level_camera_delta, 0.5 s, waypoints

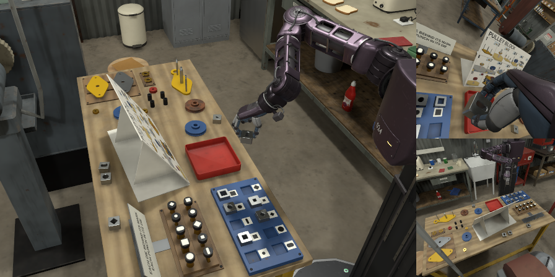R 121 758 914, 0 100 0, -97 0 25, 30, tips 12 15 104, 20 58 105, 5 59 105, -8 36 47, -18 36 42. Base. Camera 1843, 0 65 76, 100 -1 0

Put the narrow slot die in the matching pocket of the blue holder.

R500629501500500500486t502524494i499487496m500489496r500499500l500500500 B500500500
